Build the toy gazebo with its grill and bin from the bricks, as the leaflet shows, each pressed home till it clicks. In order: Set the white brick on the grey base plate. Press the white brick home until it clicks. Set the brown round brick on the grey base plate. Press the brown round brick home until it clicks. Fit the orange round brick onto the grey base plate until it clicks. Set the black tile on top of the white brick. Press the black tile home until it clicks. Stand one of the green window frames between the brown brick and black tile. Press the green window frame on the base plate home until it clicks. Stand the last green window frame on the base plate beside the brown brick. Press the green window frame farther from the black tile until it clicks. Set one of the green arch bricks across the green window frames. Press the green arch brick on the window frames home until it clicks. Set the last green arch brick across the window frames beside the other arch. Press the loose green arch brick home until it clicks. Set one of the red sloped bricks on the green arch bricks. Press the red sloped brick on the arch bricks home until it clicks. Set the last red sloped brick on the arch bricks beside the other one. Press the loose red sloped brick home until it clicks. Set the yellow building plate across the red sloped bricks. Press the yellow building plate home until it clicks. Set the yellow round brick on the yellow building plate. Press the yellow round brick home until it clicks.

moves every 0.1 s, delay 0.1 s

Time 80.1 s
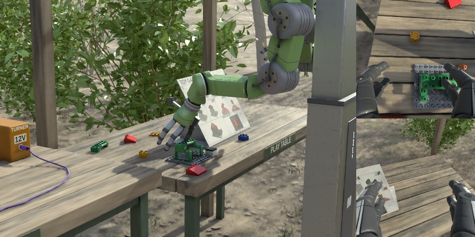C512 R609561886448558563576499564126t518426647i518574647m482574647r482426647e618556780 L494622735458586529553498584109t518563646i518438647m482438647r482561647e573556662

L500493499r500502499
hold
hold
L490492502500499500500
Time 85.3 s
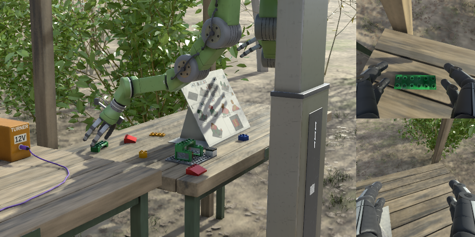C512 R585560917448558563576499564126t518426647i518574647m482574647r482426647e595556811 L418635782445582516529500596106t518561646i518439647m482439647r482561647e510558727

L501507498t500497500i500505500m500505500r500496500
Li500505500m500505500r500497500
Lt500498500i500505500m500505500r500498500
Lt500497500i500503500
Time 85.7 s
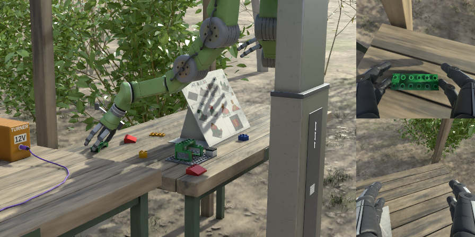C512 R585560917448558563576499564126t518426647i518574647m482574647r482426647e595556811 L418638782445582517529500596095t518557647i518445646m482444646r482554647e510558728

Lt500496500m500500501r500501500
L501498499t500497501i500507501m500508501r500493501
L501490499t500490501i500518500m500519500r500481500
L500479499t500484500i500527498m500530498r500471498
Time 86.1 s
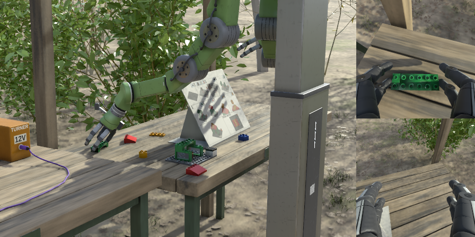C512 R585560917448558563576499564126t518426647i518574647m482574647r482426647e595556811 L418638782445582517529500596086t518552647i518450647m482446647r482554647e510558727

L499469500t500487499i500520498m500527498r500473498
L500465499t500508499i500484500m500501500r500499500
L500472499i500477501
L500483499
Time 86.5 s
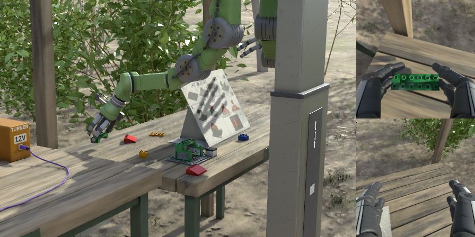C512 R585560917448558563576499564126t518426647i518574647m482574647r482426647e595556811 L418625782445582517529500596069t518546647i518461647m482446646r482554647e513557725

L500493499
L500497499m500503500r500497500
hold
Lm500504500r500496500
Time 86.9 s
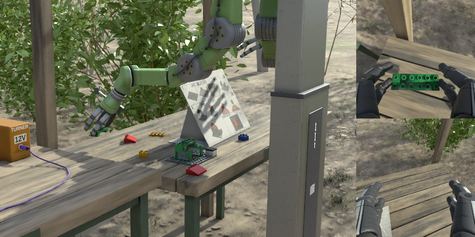C512 R585560917448558563576499564126t518426647i518574647m482574647r482426647e595556811 L418623782445582517529500596088t518552646i518448647m482446646r482555646e513556725

hold
Lr500495500 B494500500
Lm500505500 B483500500
B470500500
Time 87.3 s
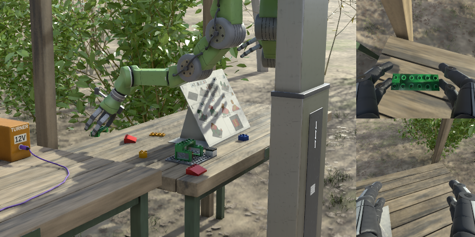C512 R586561916448558563576499565126t518426647i518574647m482574647r482426647e597556809 L420623781445582516529500596088t518552646i518448647m482446646r482554646e515557723

Lm500505501r500495501 B458500500
Lm500506501r500494501 B448500499
B440500499
B435500499
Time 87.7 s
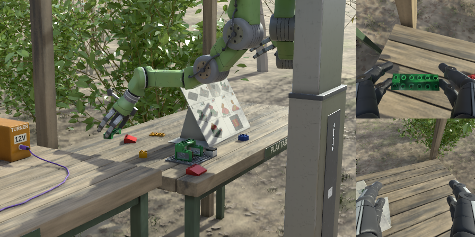C512 R606560904448558563577499564126t518426647i518574647m482574647r482426647e615556799 L438622770445582517530500596088t518552646i518448647m482446646r482554646e533557713

Lr500493501 B432500500
Lm500507501 B433500500
B435500500
B440500499
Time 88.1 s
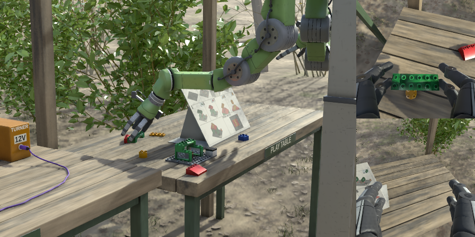C512 R629560890448558563577499564126t518426647i518574647m482574647r482426647e638556784 L462622755445582517530500596088t518552646i518448647m482446647r482554647e556556698

Lm500508500r500493500 B447500499
Lr500492500 B457500500
B467500500
B480500500
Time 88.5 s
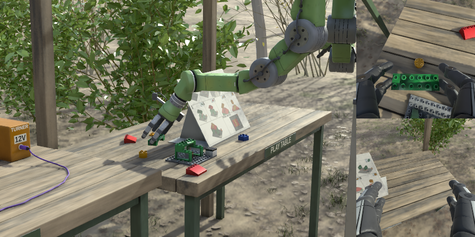C512 R646560879448557563577499564126t518426647i518574647m482574647r482426647e654556774 L479622745445582517530500595088t518552646i518448647m482446646r482554646e572556688

Lm500509501r500491500
B499501500
B501503500
B500504500
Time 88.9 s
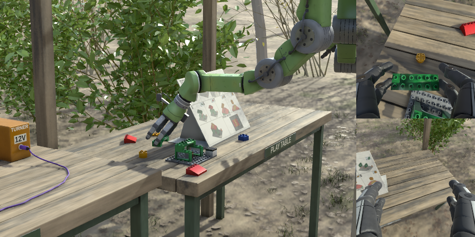C512 R646561879448558563577499564126t518426647i518574647m482574647r482426647e656556772 L479623744445582517530500595088t518552646i518448647m482446647r482553646e574556687

Lm500510500 B500506500
Lr500491501 B499507500
Lm500511501 B499509500
Lr500490501 B500509500
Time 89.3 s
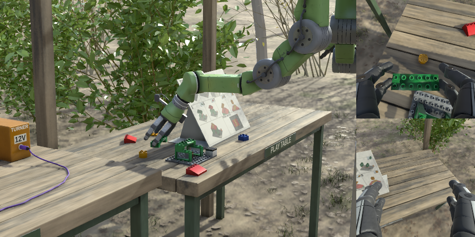C512 R646560876448558563577499564126t518426647i518574647m482574647r482426647e655556770 L478622741445582517530500595088t518552646i518448647m482447646r482554646e572557684

B500510500
B500511500
Lm500511500r500489501 B500511500
B500511500
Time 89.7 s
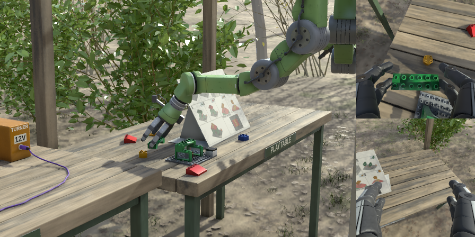C512 R643561873448558563577499564126t518426647i518574647m482574647r482426647e652556766 L475623738445582517530500595088t518552646i518448647m482447647r482554646e570556681

B500510500
Lr500488500 B500509500
B500508500
Lr500487500 B500507500
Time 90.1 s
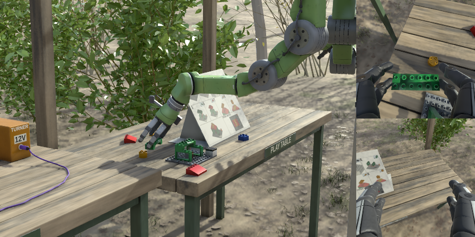C512 R641560869448558563577499564126t518426647i518574647m482574647r482426647e650556763 L473622734445582517530500595088t518552646i518448647m482447647r482554646e568557677

B500506500
Lm500512500 B500504500
hold
hold
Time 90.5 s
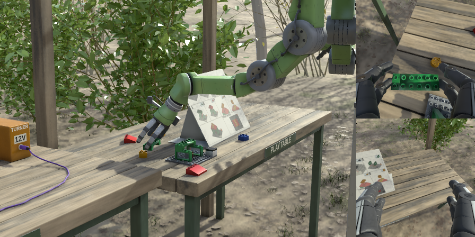C512 R640560867448558563577499564126t518426647i518574647m482574647r482426647e649556761 L472623733445582517530500595088t518552646i518448647m482446646r482553646e567557676

Lr500487500 B500501500
B500503500
Lm500513500 B500505500
Lr500487501 B500507500
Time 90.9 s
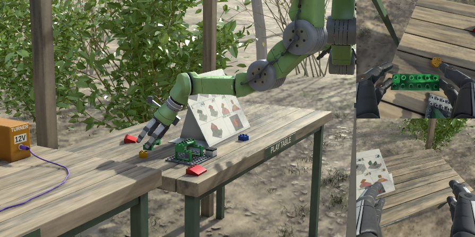C512 R640561867448558563577499564126t518426647i518574647m482574647r482426647e649556761 L472622732445582517530501595088t518552646i518448647m482446646r482553646e566557675

Lm500514501 B500508500
B500509500
Lr500486501 B500509500
B500510500
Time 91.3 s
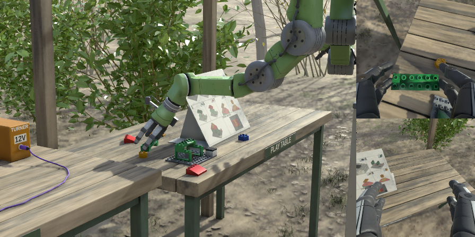C512 R637560863448558563577499564126t518426647i518574647m482574647r482426647e647556758 L470623729445582517530500595088t518552646i518448647m482447647r482553647e565557672

B500510500
Lm500514500 B500511500
B500511500
Lm500515500r500485500 B500510500
